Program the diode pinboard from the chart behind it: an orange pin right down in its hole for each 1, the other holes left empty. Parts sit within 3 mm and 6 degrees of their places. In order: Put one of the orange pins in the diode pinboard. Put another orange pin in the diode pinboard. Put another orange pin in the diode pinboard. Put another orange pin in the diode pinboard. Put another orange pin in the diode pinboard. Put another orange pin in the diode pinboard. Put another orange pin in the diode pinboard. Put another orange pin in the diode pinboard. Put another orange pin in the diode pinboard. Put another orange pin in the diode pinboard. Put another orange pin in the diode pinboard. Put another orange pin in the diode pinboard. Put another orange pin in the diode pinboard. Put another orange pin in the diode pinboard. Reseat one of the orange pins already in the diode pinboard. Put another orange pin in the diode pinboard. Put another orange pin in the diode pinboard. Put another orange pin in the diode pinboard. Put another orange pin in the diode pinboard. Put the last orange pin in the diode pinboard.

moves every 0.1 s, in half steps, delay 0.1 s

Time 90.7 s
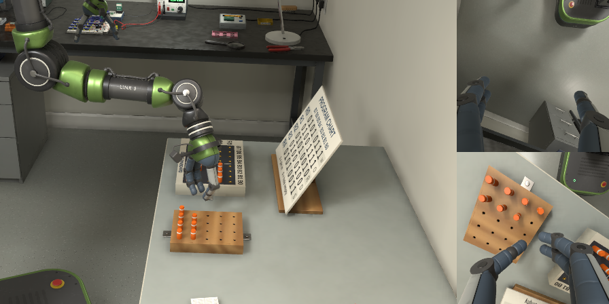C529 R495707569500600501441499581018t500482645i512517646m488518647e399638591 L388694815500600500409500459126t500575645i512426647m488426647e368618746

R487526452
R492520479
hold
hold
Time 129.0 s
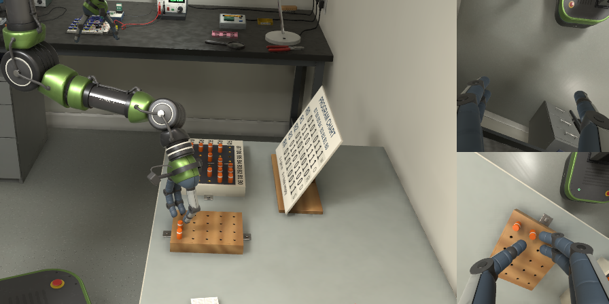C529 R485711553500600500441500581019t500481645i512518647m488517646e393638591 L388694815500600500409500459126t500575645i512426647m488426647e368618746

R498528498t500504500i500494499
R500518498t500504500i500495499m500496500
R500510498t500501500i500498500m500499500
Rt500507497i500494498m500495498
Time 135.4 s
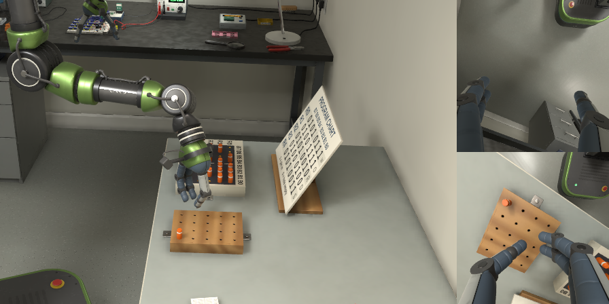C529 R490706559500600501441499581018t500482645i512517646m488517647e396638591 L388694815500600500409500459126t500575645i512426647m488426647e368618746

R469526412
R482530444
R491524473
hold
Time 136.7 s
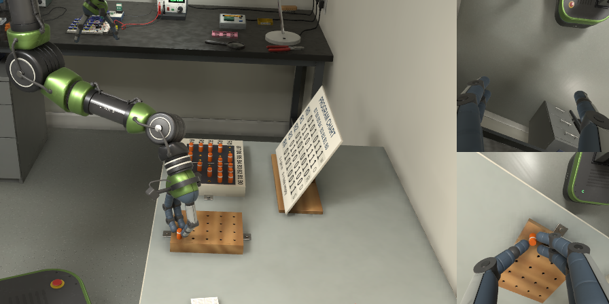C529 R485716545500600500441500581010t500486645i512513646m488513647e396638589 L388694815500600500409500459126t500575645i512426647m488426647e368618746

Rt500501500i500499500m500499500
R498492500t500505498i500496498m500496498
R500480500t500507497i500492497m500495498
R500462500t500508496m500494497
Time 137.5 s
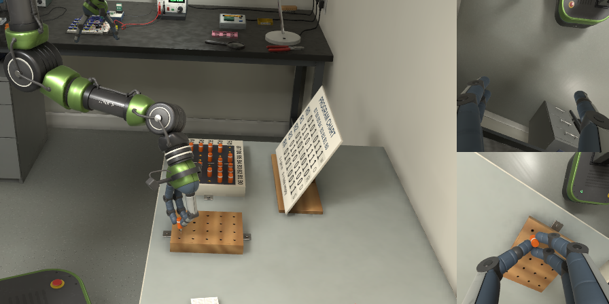C529 R485708546500600500441500581000t500492643i512513646m488502643e395638590 L388694815500600500409500459126t500575645i512426647m488426647e368618746

R531470606i500477489
R533488620t500514493i500479490m500493497
R535496624t500509497i500483493m500498500
R537500625t500508497
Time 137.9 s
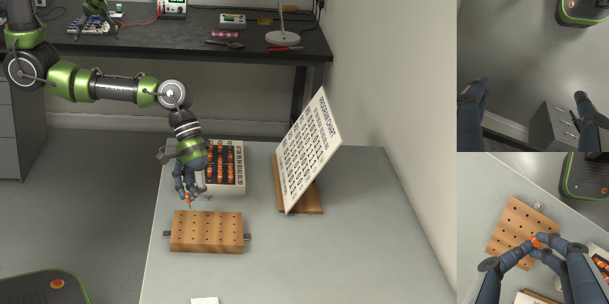C529 R489701562500600499441500581000t500493642i512513646m488500642e394638591 L388694815500600500409500459126t500575645i512426647m488426647e368618746

R537500625t500508497i500484493m500499499
R535500624t500506498i500487495m500500499
R535498626t500507497i500486494m500499499
R535500626t500510496i500484493m500497499
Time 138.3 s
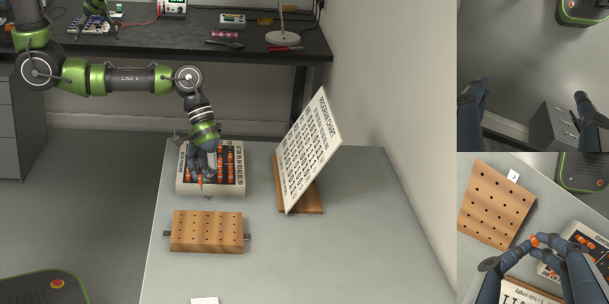C529 R496701584500600499441500581000t500492644i512512646m488501643e400638593 L388694815500600500409500459126t500575645i512426647m488426647e368618746

R537498627t500505498i500488495m500500501
R537500625
R535498624
R535498624
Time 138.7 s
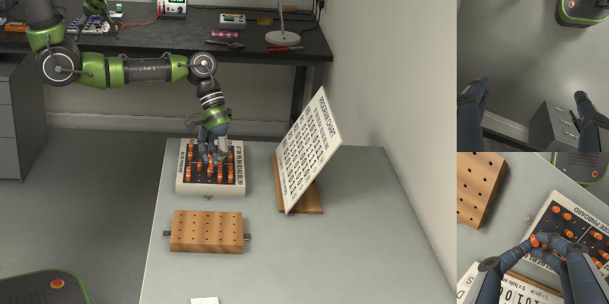C529 R502701606500600499441501581000t500492644i512512646m488501643e409636597 L388694815500600500409500459126t500575645i512426647m488426647e368618746

R535498624t500507497i500487494m500499499
R535498624
R535500624t500508497i500485494m500498499
R533510618
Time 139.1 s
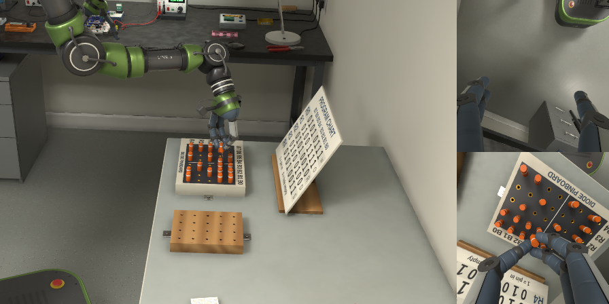C529 R509701627500600499441500581000t500492644i512512646m488501643e420632606 L388694815500600500409500459126t500575645i512426647m488426647e368618746

R531520606
R520530575t500510495i500484493m500497498
R512532541t500513494i500482492m500495497
R502524514t500515492i500480490m500493496
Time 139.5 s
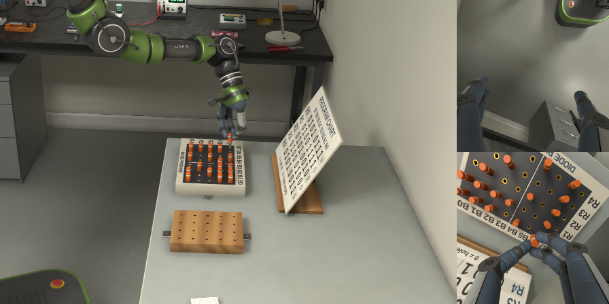C529 R514704647500600499441500581000t500492644i512512646m488501643e432624618 L388694815500600500409500459126t500575645i512426647m488426647e368618746

R500512502t500513494i500481491m500494498
Rt500507497i500485493m500499500
Rt500505498i500486494m500501501
hold
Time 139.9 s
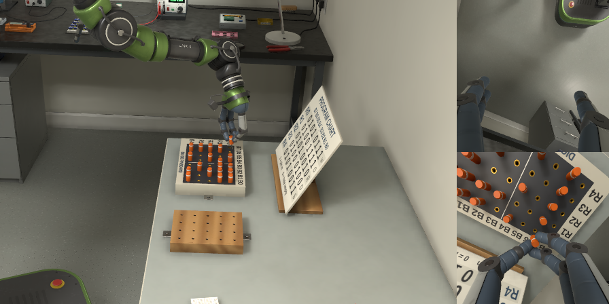C529 R515708649500600500441500581000t500492644i512512646m488499643e435622620 L388694815500600500409500459126t500575645i512426647m488426647e368618745

R498500498
R494506499
R488512501
R488516501
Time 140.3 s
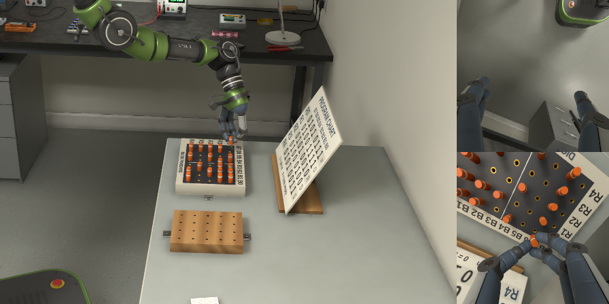C529 R515708649500600500441500581000t500491644i512512646m488500643e435622620 L388694815500600500409500459126t500575645i512426647m488426647e368618746

R492520499
R500524496
R505528494
R505534494t500508497i500486494m500499499
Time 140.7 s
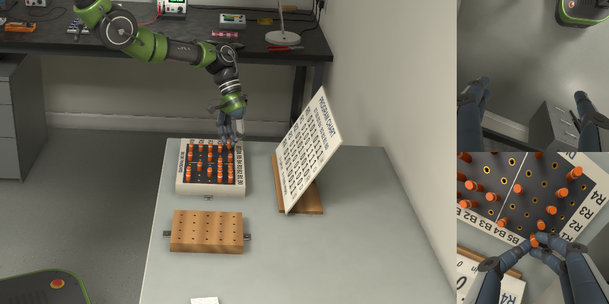C529 R513711649500600500441500581000t500491644i512512646m488500643e436621621 L388694815500600500409500459126t500575645i512426647m488426647e368618746

R503538494t500510496i500484493m500497498
R501530494t500513494i500483492m500495497
Rt500511495i500486494m500496498
R499508494t500503499i500495499m500499500
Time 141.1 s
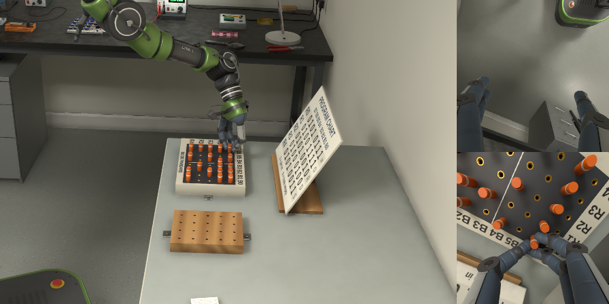C529 R514716649500600500441500581000t500491644i512511645m488500642e441616624 L387694815500600500409500459126t500575645i512426647m488426647e368618746

R498500496t500499501i500501501m500502501
R498494496t500497501i500502501m500503501
R498486498t500496500i500503500m500505500
R498470498t500495500i500503500m500505500
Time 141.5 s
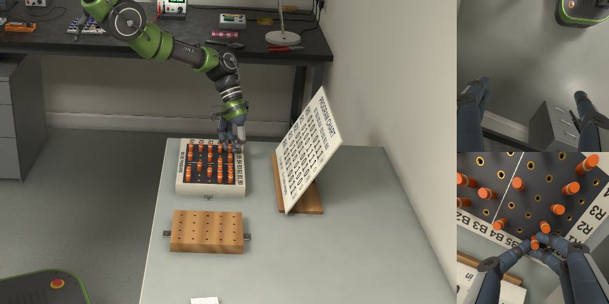C529 R514716649500600500441500581000t500490644i512513646m488501643e440617623 L388694815500600500409500459126t500575645i512426647m488426647e368618746

R496452498t500494500i500505500m500512502
R493432493t500495501i500505500m500512503
R489414491t500494501i500505501m500512503
R482406482t500488501i500512501m500516502
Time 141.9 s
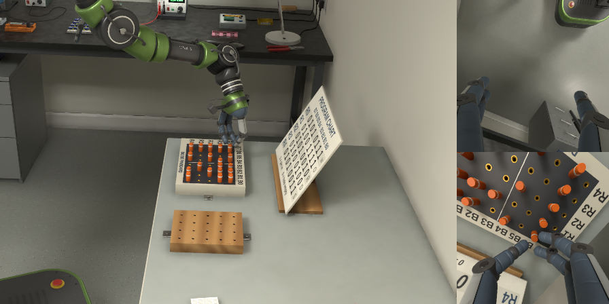C529 R514709649500600500441500581013t500484645i512518646m488510644e435622620 L388694815500600500409500459126t500575645i512426647m488426647e368618745

R473410473t500480500i500518500m500522501
R456430457t500475500i500525500m500527501
R442450443t500472500i500528500m500529500
R431474434i500519500
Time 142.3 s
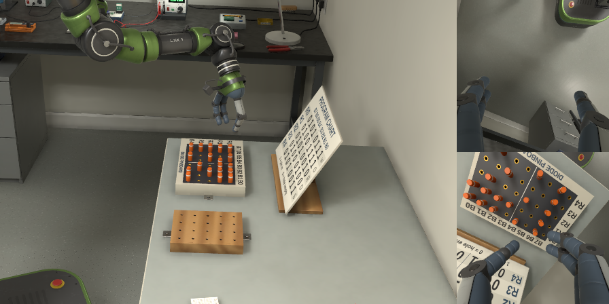C529 R510694645500600500441500581049t500466645i512534647m488532647e426628614 L388694815500600500409500459126t500575645i512426647m488426647e368618746

R431488434
R442496445
R458500459m500502500
R479500476
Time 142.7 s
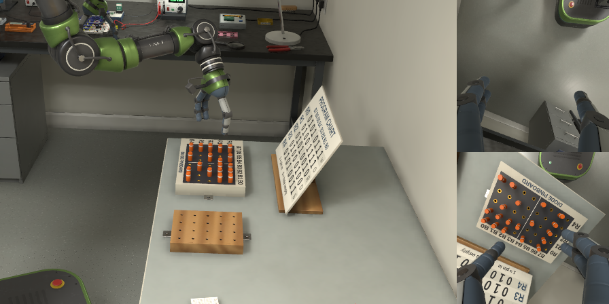C529 R499691635500600500441500581088t500447646i512553647m488552647e413634606 L387694815500600500409500459126t500575645i512426647m488426647e368618746

Rm500501500
R498500496
hold
hold
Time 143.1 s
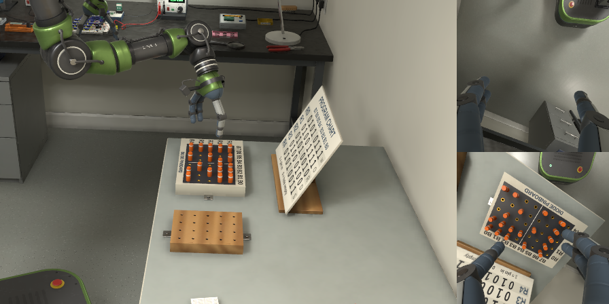C529 R496691632500600500441500581089t500446646i512553647m488553647e410635604 L388694815500600500409500459126t500575645i512426647m488426647e368618746

hold
hold
hold
hold
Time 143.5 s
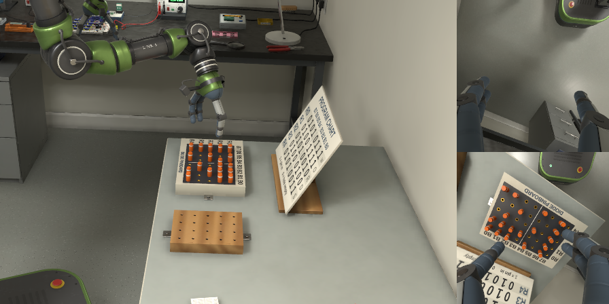C529 R496691632500600500441500581089t500446646i512553647m488553647e410635604 L388694815500600500409500459126t500575645i512426647m488426647e368618746

hold
hold
hold
hold
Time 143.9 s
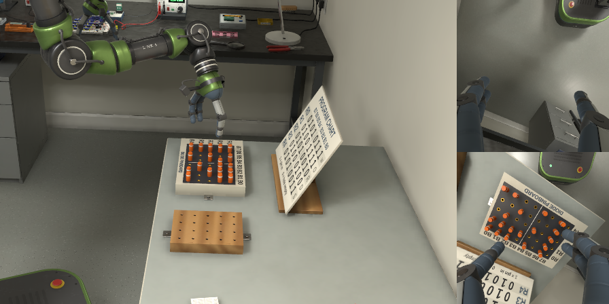C529 R496691632500600500441500581089t500446646i512553647m488553647e410635604 L388694815500600500409500459126t500575645i512426647m488426647e368618746

done
